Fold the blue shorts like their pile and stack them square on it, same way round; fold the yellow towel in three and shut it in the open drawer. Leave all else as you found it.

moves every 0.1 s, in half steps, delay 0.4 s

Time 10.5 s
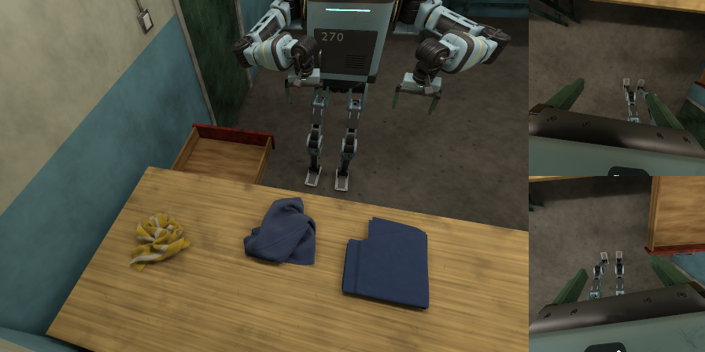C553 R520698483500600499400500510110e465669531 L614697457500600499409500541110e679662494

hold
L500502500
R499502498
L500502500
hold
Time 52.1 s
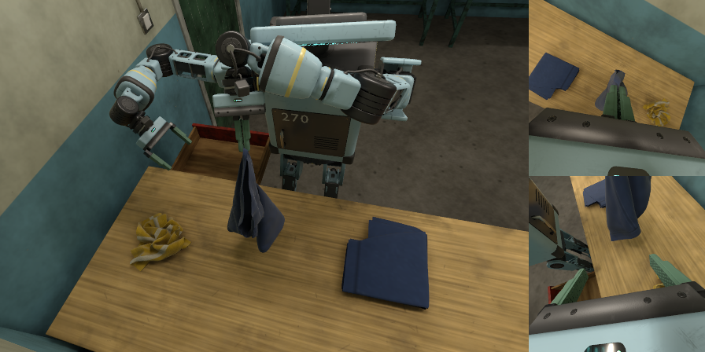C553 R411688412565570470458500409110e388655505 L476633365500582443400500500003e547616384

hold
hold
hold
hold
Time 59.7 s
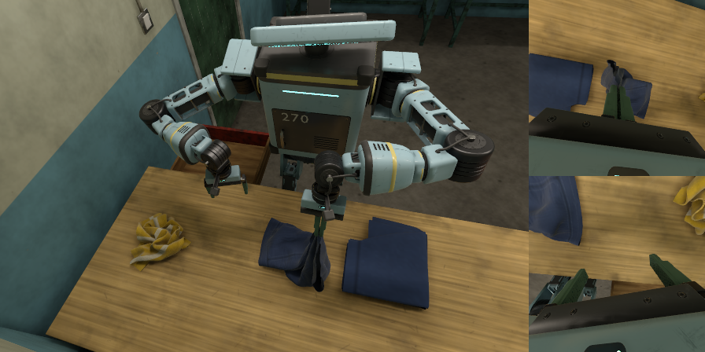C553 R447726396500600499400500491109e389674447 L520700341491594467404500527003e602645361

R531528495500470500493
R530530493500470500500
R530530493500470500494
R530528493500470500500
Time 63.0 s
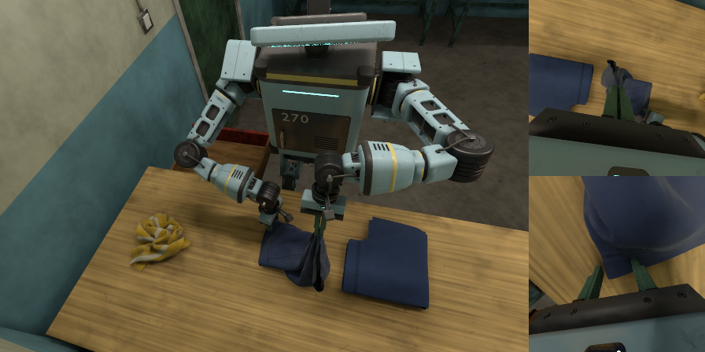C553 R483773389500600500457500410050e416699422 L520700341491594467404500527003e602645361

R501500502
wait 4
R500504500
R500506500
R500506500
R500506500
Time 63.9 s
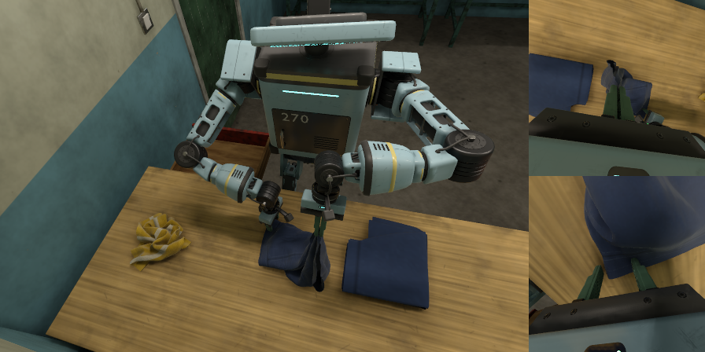C553 R483773389500600500457500410050e416699422 L520700341491594467404500527003e602645361

R500506500
R500506500
hold
R498504501500500500500
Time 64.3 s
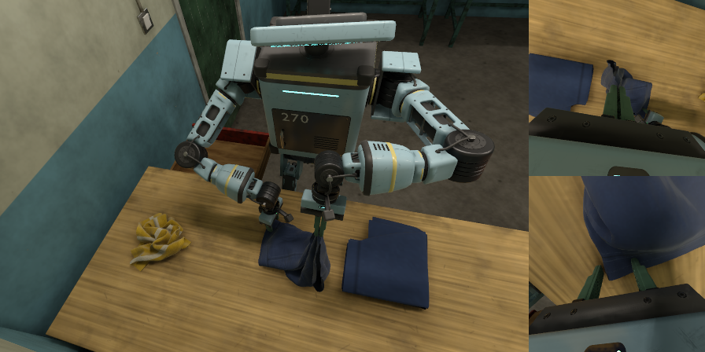C553 R483774389500600500457500410050e416699422 L520700341491594467404500527003e602645361

R498506501
R500506500500500500494
hold
R499504503
hold
R499506503502500499497
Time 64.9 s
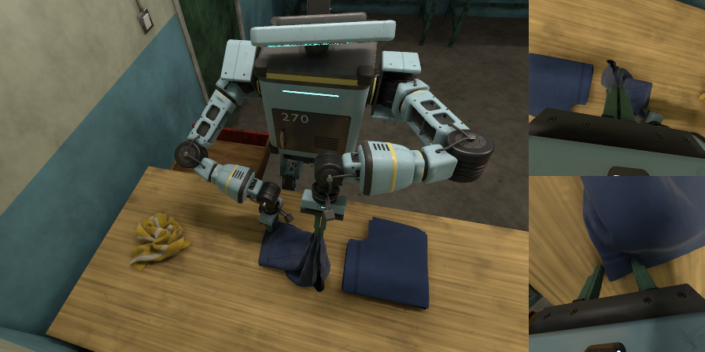C553 R483774389500600499457499410050e416700422 L520700341491594467404500527003e602645361

hold
R499506503502500499496
hold
hold
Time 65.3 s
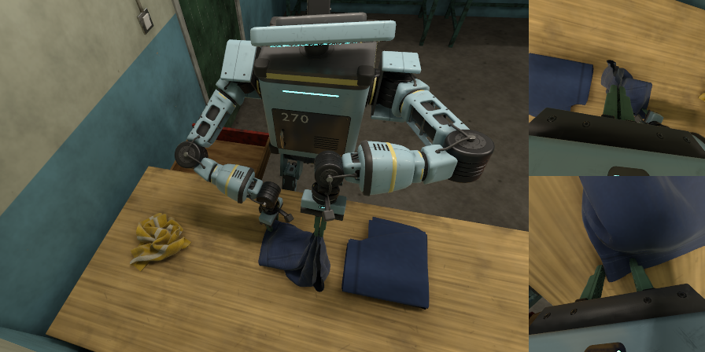C553 R483774389500600499457499410044e416700422 L520700341491594467404500527003e602645361

R500504504
R500504504503500501494
R499506503
R501506502502500499497
hold
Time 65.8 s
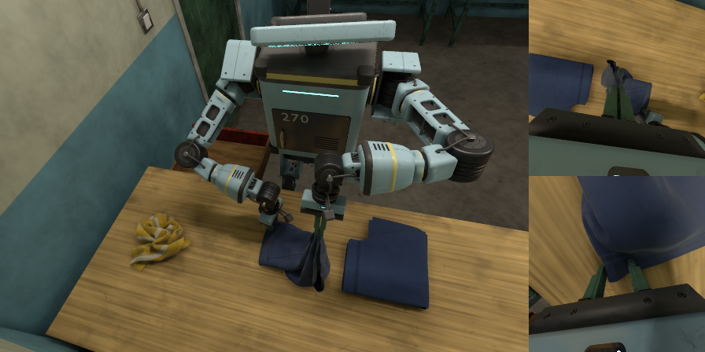C553 R483774389500600499457499410038e416700423 L520700341491594467404500527003e602645361

R499506503502500499495
hold
hold
R500504504
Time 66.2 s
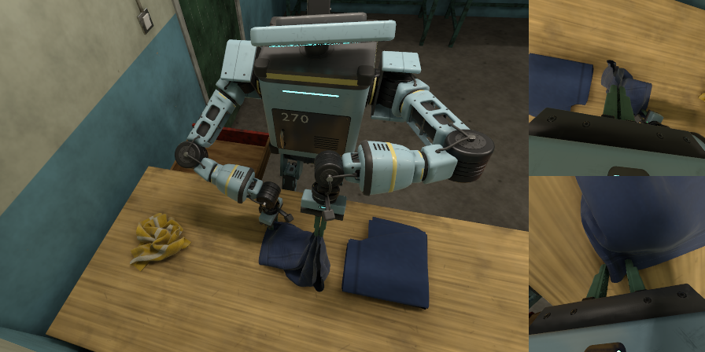C553 R483774389500600499457499410030e416700422 L520700341491594467404500527003e602645361

R500506504503500501494
hold
R499506503502500499497
hold
R499506503502500499495
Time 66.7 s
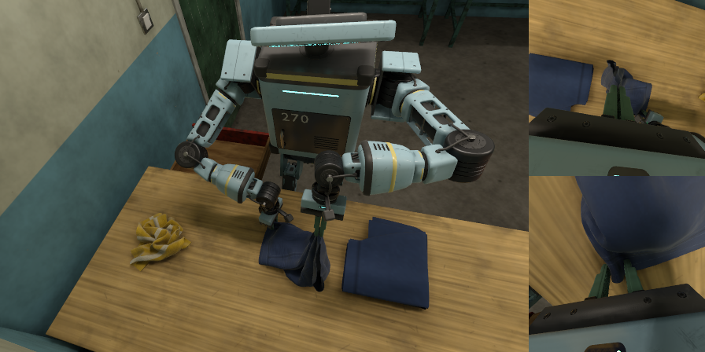C553 R483774389500600499457499410025e416700422 L520700341491594467404500527003e602645361

hold
hold
hold
R499506503501500502495
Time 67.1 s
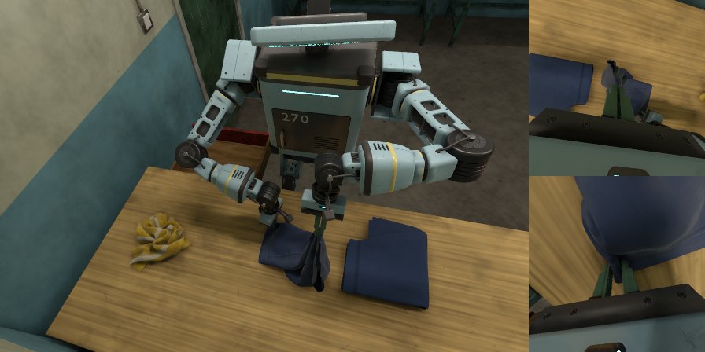C553 R483774389500600499457499410017e416700422 L520700341491594467404500527003e602645361

hold
hold
hold
R499504503502500499495
hold
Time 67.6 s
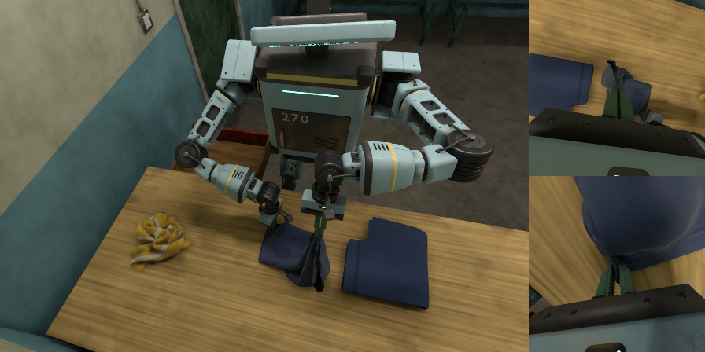C553 R483774389500600499457499410010e416700422 L520700341491594467404500527003e602645361

R499506503502500499495
R499506503500500500495
hold
hold
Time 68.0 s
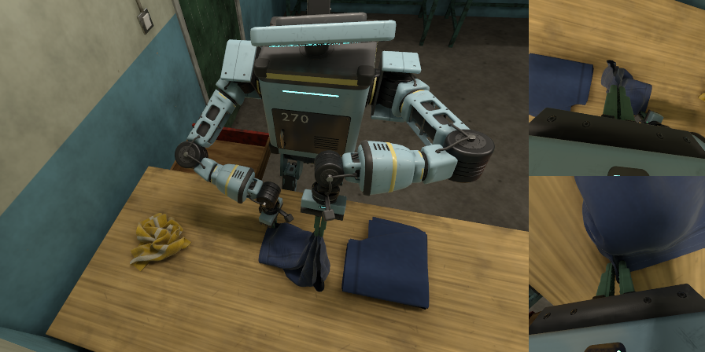C553 R483774389500600499457499410009e416700422 L520700341491594467404500527003e602645361

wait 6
R497492504503498501500 L498504501502502499500
R495478503503496501500 L494506501502504499500
R495470498502494499500 L492508502502506499500
R497466499502494499500 L494508501502506499500
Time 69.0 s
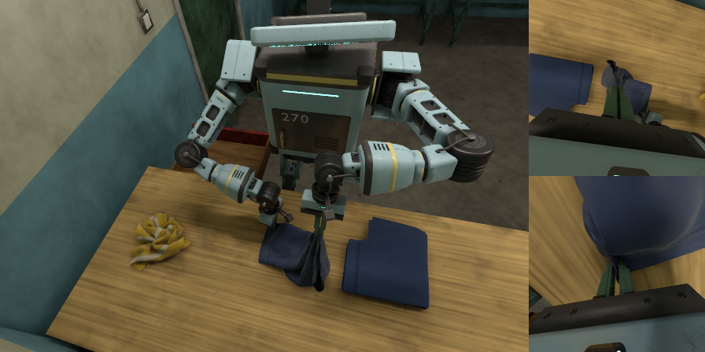C553 R483774389500600499457499410008e416700422 L520700341491594467404500527003e602645361

R496466500500494500500 L494510501502506499500
R496466500501494502500 L494510501504506498500
R496468500503494501500 L492510502504506498500e493498499
R496466500502492499500 L492512502503506501500
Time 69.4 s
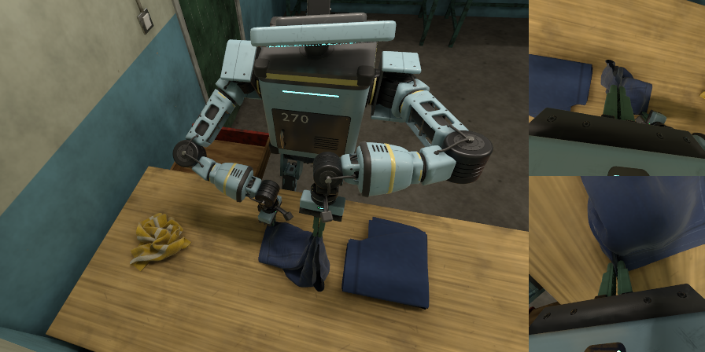C553 R482770389500600500460500408005e415698422 L519701341490594468404500529003e601646361

R493456499500484500500 L489522501502508499500
R491446500500476500500 L487534502502512499500
R489440501500470500500 L486542503502516499500
R487440502502470499500 L483542502502516499500
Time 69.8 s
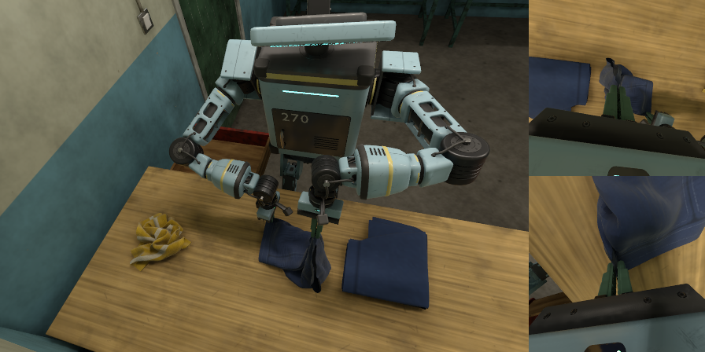C553 R481762389500600501464501407005e413694421 L518703342490595470406500533003e600646361

R487440502502470499500 L483542502502516499500
R489442501500470500500e487458497 L484540504502514499500
R489440501500470500500e487456497 L484542504502514499500
R489440501502470499500 L483540502502516499500
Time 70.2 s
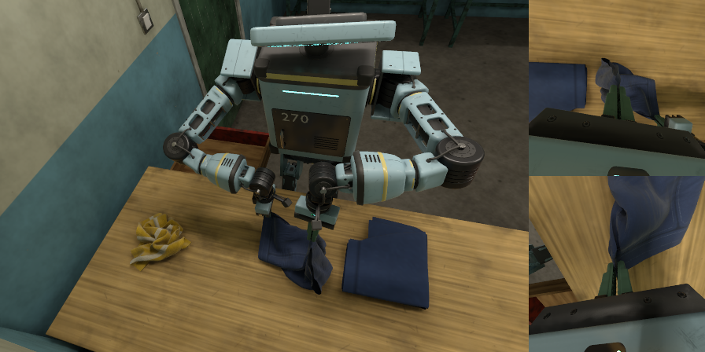C553 R479751389500600500480500402005e410687421 L515710342488595473409500542003e598650360

R489442501502470499500 L486544503502516499500
R489440501500470500500 L484542504502514499500
R487440502500470500500 L486540503502514499500e484516499
R489442501500470500500 L486538503502514499516
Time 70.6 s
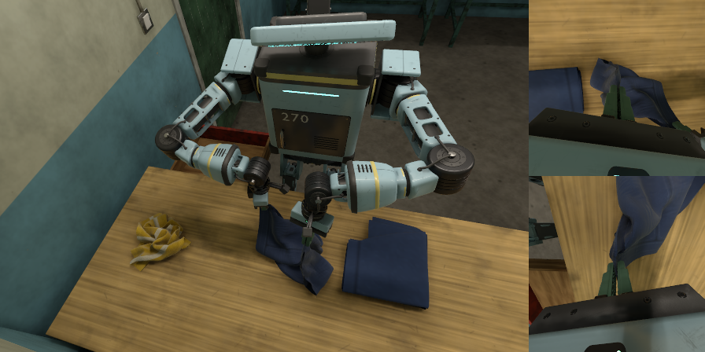C553 R477738389500600501503501400005e407678420 L511719342486596476414500552003e595655360

R494456501500476500500 L493522499500512500500
R496470500500484500500 L502504499499508503528
R497476499500488500500 L507496496499504503500
R497478499502488499500 L507496496498504501523
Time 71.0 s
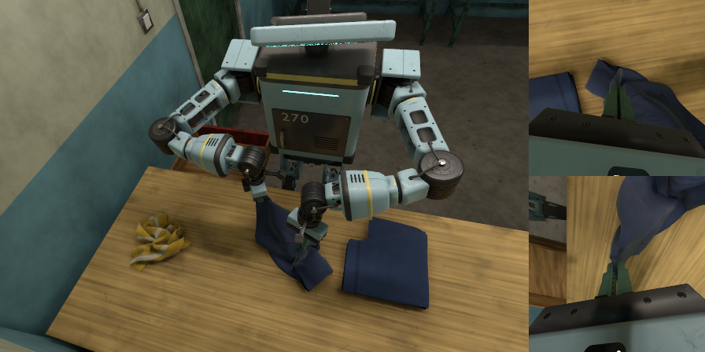C553 R474724389500600501526501403005e404671421 L508729343484596479421500561003e592660359

R495478498500488500500 L505496497496504502500
R496480500500490500500 L505496497497504504500
R498488501500494500500
hold
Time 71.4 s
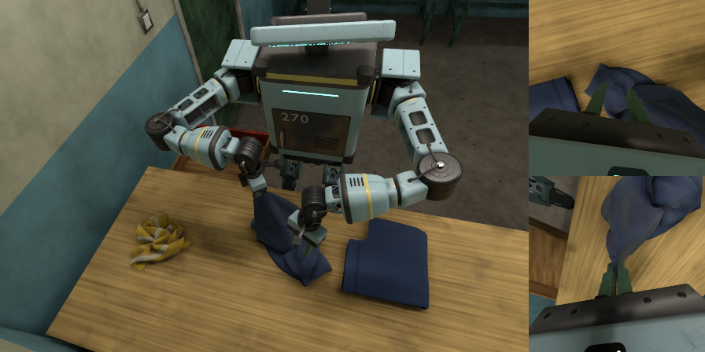C553 R473716389500600501541501409005e403666421 L508731343482596480425500567043e593661359

hold
hold
hold
R502498499 L501500502
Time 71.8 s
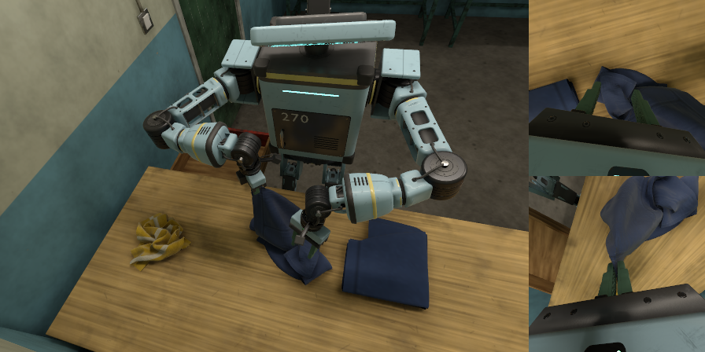C553 R472713389500600501546501411005e403665421 L509730342480596479427500568055e595661359

R501500497
L501500502
hold
hold
hold
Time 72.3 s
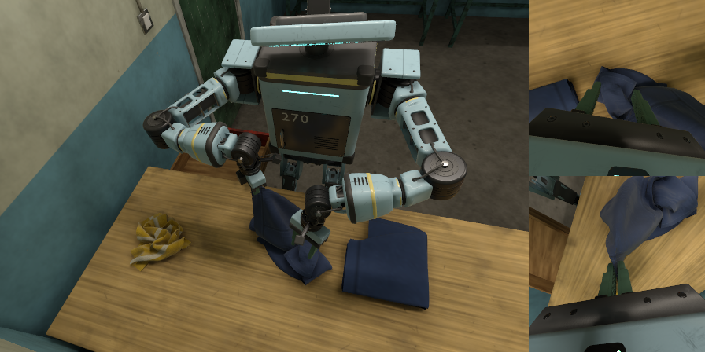C553 R472713389500600501546501411005e403665421 L509730342480596479427500568055e595661359

hold
R496478500495488498500 L512486496497506504506
R491458500488476495500 L524472490496512506512
R491450500486472494500 L530466489495514507500
R491452500487470496500 L529468492495514507506
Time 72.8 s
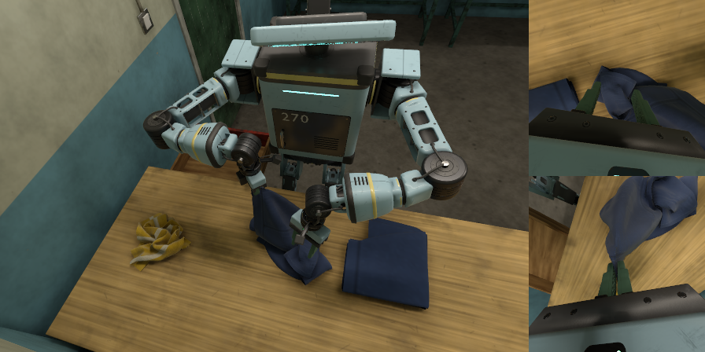C553 R472713388500600501546501411005e403665421 L509730343480596479427500568055e595661359

R490452498485472497500 L527468491495514507500
R490452498485472497500e481474525 L528468488495514507506
R491452500487472496500 L529468490495512507500
R493450499487472496500 L529468490495512507507
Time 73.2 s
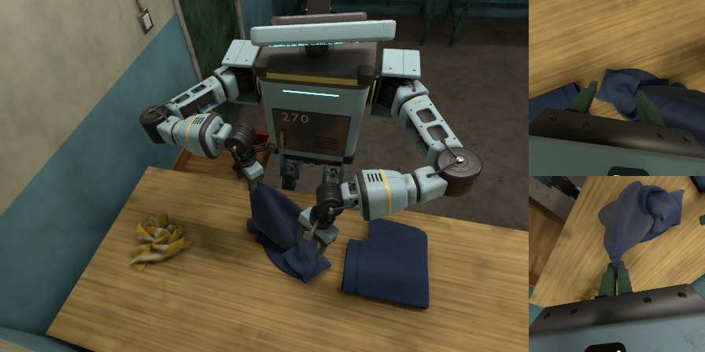C553 R470703388504600491563491423005e399661426 L515723341473594477434499575073e605659361

R493450499487472496500 L529468490496514506500
R491452500487472496500 L529468490497514508506e543486518
R491452500487472496500 L527468491496514509500
R493450499486472494500 L527468491495514507506
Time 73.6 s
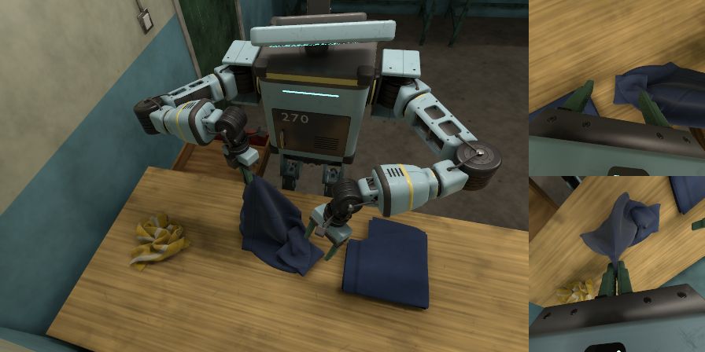C553 R469694388509598483576482437005e396657430 L520717338466591477441499581085e613657363

R493450499486472494500 L529470492495514507500
R491450500485472497500 L529468490495512507506
R492452502485472497500 L529468490495512507500
R494450501486472494500 L529468490495514507506
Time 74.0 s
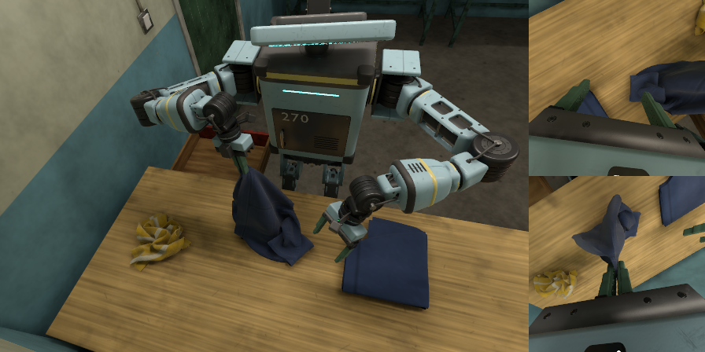C553 R467683388517595475586474457005e393654436 L526710336458588478450498587098e622655367

R494450501486472494500 L529468490495514507500
R494450501485472497500 L527468491496514509500
R493448499484474499500e493486517 L529470494498514510500
R495444498480478501500 L528472497498514510500
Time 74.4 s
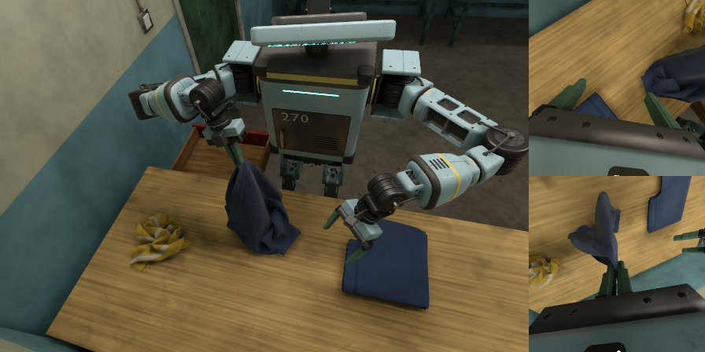C553 R465670388528591468593466483005e390652442 L534702334450584479461500592110e633654373

R497442499478480500500 L527474500499514512500
R497442499478480500500 L527472500499514512500
R497444499478478500500 L527474500499516512500
R497442499478478500500 L527474500499516512500
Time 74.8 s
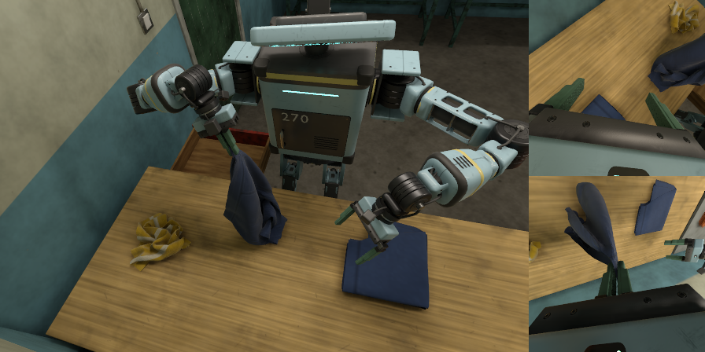C553 R463661388534587464593464503005e389651445 L539696333443581482470500595110e638655376

R497442499476480501500 L528474497499514512500
R497442499476480501500 L529474499499514512500
R497442499479480502500 L527474500499516512500
R497442499479478502500e501488502 L527472500499516512500
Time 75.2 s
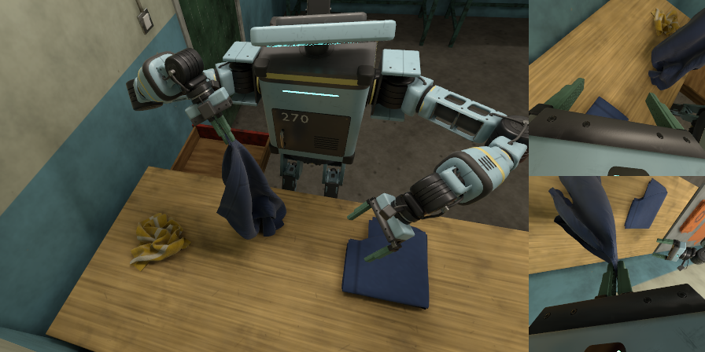C553 R463648388541580456591467525005e388649447 L545690333435575489481498598110e644656381

R497442499478478500500 L529474499501514511500
R498440501478480500500 L529474499501514511500
R498442501476480501500 L527472500499514512500e509496509
R498442501476478501500 L529472499499514512500
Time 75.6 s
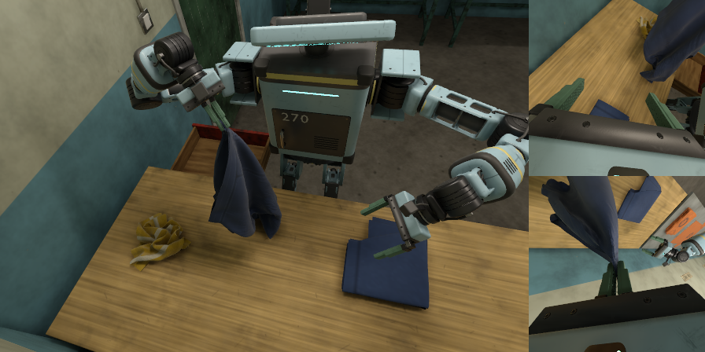C553 R462635387547573450586475544005e389647447 L551684332427569496493498600110e648657384

R498442501478478500500 L530474501499516512500
R498440501478480500500 L528472502499516512500
R498440501478480500500e507488492 L529474499499514512500
R498444501478480500500e508490489 L527474500499514512500
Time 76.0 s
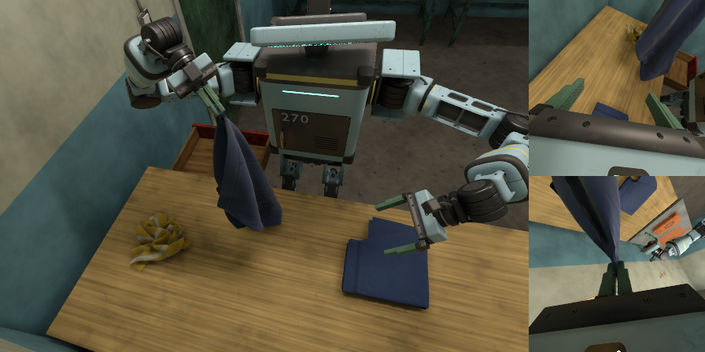C553 R462622387555564446578485561005e389645446 L557678332422562504504498600110e650658387

R498466501487488500500e504498491 L516484501
hold
hold
hold
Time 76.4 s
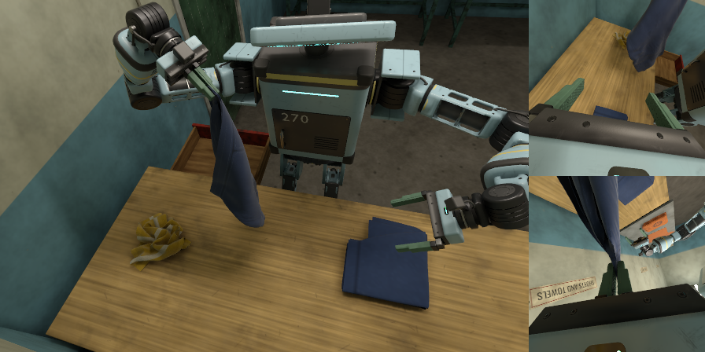C553 R461609388563555445567497574004e391643443 L564672332417554513516500599110e651658388

hold
hold
R501500497 L502502499
R501500497497500499500 L501502497
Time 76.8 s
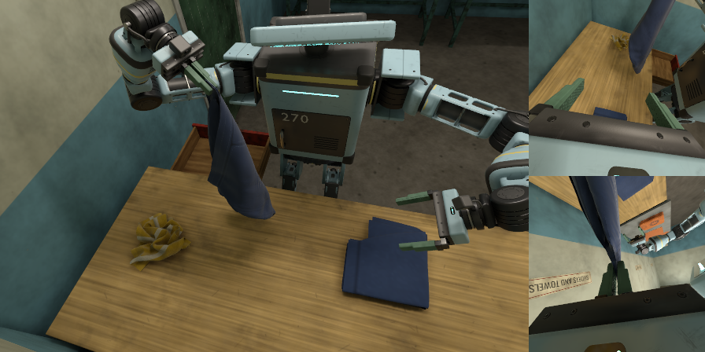C553 R461607387565553445565499576004e392642442 L565670332417553515518500598110e651658388

hold
R500498500
hold
hold
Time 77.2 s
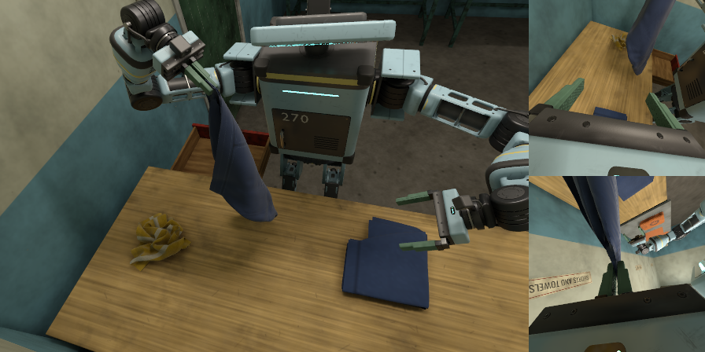C553 R461607387565553445565499576004e392642442 L565671332417553515518500598110e651658388

hold
hold
hold
hold
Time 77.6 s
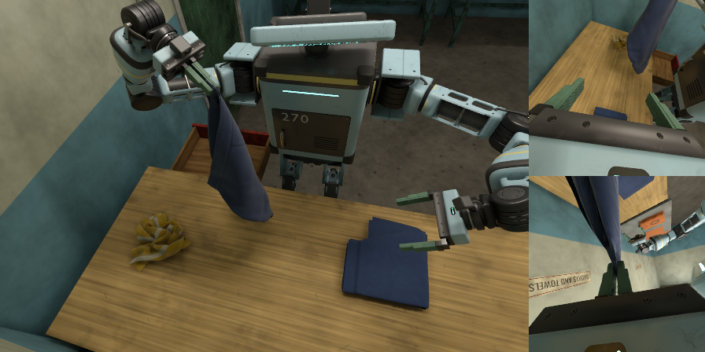C553 R461607387565552445565500576004e391643442 L565671332417553515518500598110e651658387

hold
hold
hold
hold
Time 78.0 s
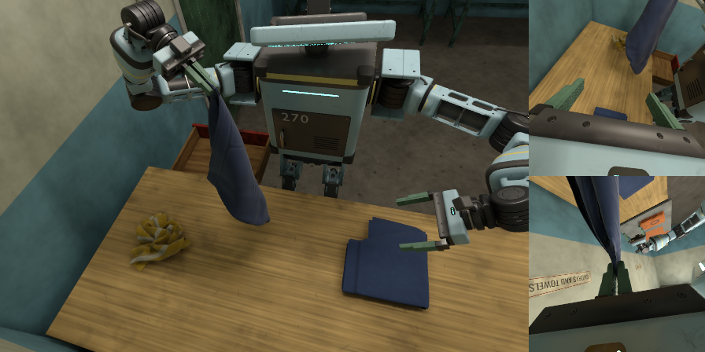C553 R461607387565552445565500576004e391642442 L565671332417553515518500598110e651658387

hold
hold
hold
hold
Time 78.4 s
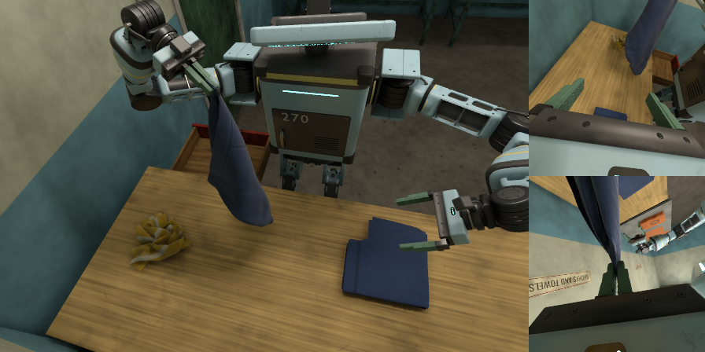C553 R461607387565552445565500576004e391642442 L565671332417553515518500598110e651658387

hold
hold
hold
hold
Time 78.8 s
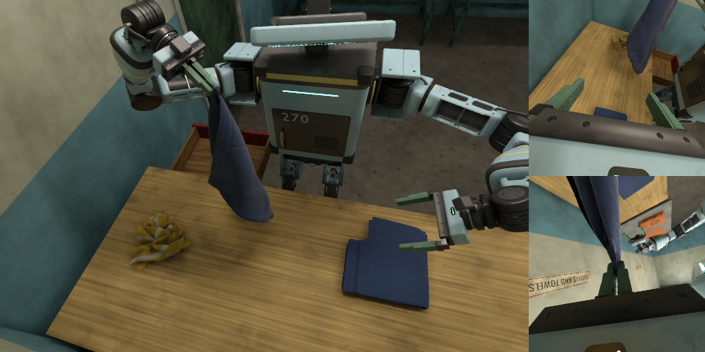C553 R461607387565552445565500576004e391642442 L565671332417553515518500598110e651658387

hold
hold
hold
hold
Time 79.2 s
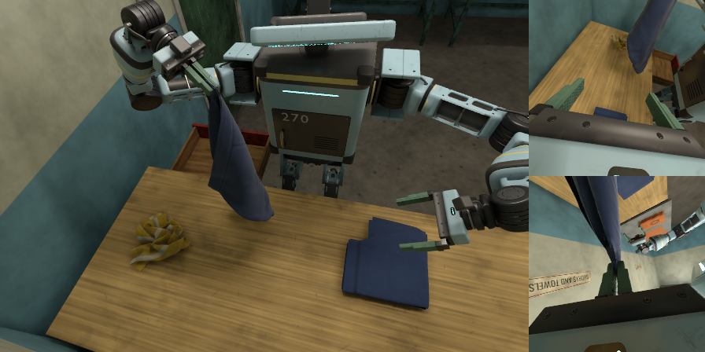C553 R461607387565552445565500576004e391642442 L565671332417553515518500598110e651658387

hold
hold
hold
hold
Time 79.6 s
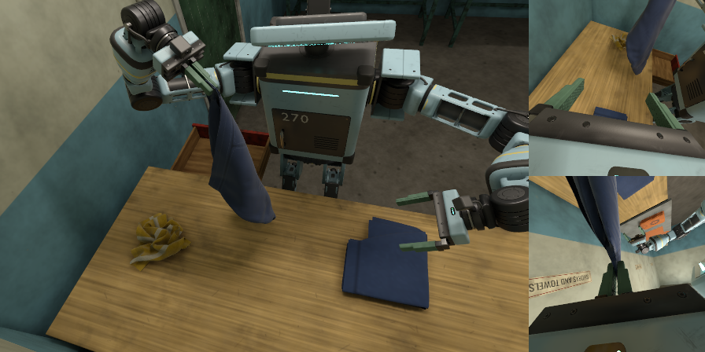C553 R461607387565552445565500576004e391642442 L565671332417553515518500598110e651658387

hold
hold
hold
hold
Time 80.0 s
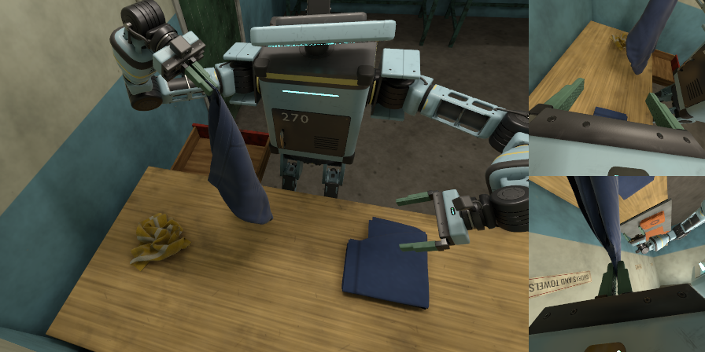C553 R461607387565552445565500576004e391642442 L565671332417553515518500598110e651658387

hold
hold
hold
hold
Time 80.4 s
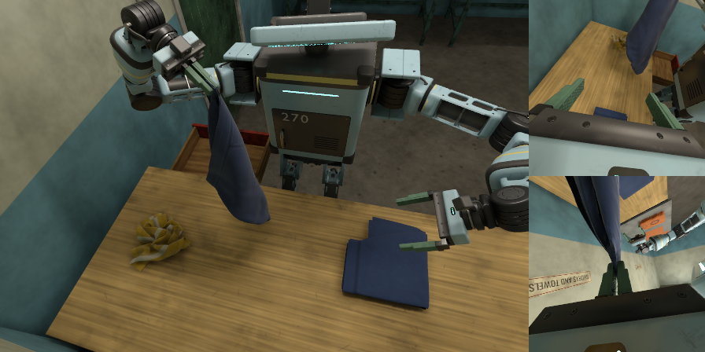C553 R461607387565552445565500576004e391642442 L565671332417553515518500598110e651658387

hold
hold
hold
hold
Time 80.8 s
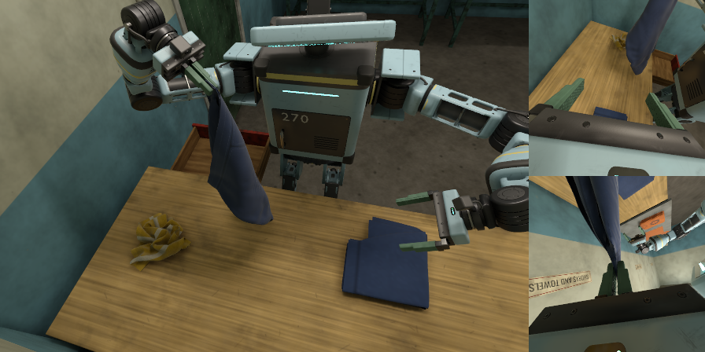C553 R461607387565552445565500576004e391642442 L565671332417553515518500598110e651658387

hold
hold
hold
hold
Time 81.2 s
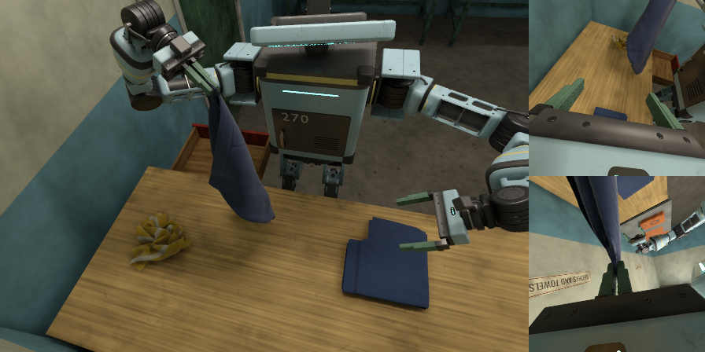C553 R461607387565552445565500576004e391642442 L565671332417553515518500598110e651658387

hold
hold
hold
hold
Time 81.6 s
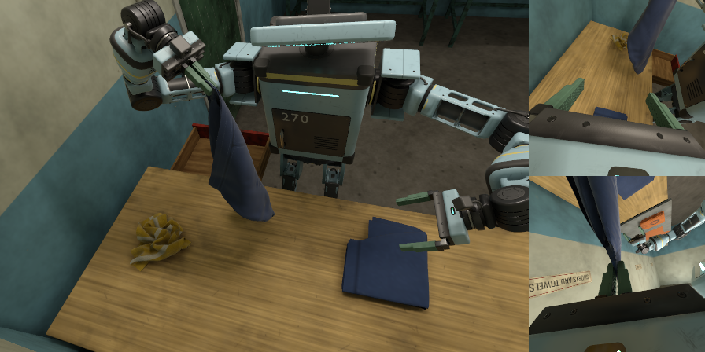C553 R461607387565552445565500576004e391642442 L565671332417553515518500598110e651658387

hold
hold
hold
hold
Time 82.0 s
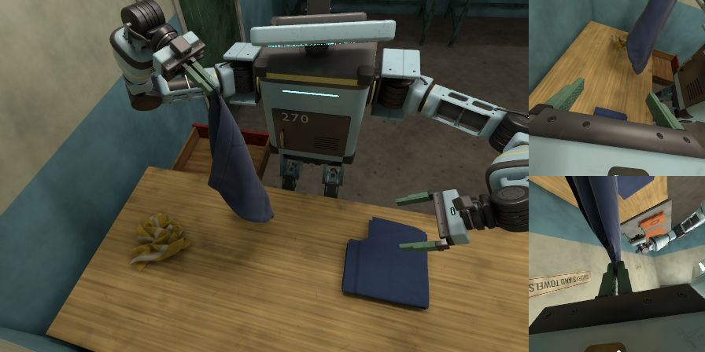C553 R461607387565552445565500576004e391642442 L565671332417553515518500598110e651658387

hold
hold
hold
hold
